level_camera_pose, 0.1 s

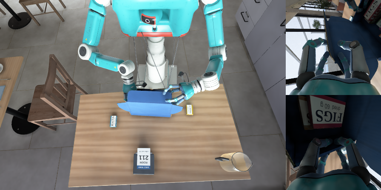R -145 869 363, 1 82 -57, -70 -40 -59, 12, tips 0 -12 123, 11 0 122, 0 13 122, -11 0 122. L 55 703 306, -94 20 -28, -9 65 76, 33, tips 0 23 123, 26 0 122, 0 -23 124, -27 0 123. Base. Camera 918, -8 90 42, 100 9 0
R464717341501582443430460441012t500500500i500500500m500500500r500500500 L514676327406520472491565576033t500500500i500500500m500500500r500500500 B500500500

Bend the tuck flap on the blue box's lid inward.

R464717341502582443431460440000t500516491i482500489m500477485r518500489 L514674326406522473485542589034i501500500m500499500r502500501
